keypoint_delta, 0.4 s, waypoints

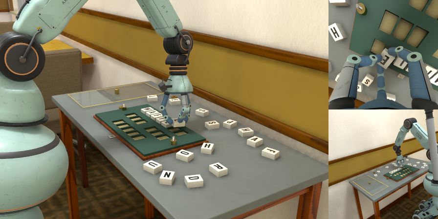R 48 448 1138, 1 97 -22, -42 21 89, 25, tips 0 -11 139, 25 6 145, -25 5 145. Base. Camera 498, 0 34 94, 100 0 0

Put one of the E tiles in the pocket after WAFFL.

R488504502500504515506498486t500514491i460486473m540486473 B500500500
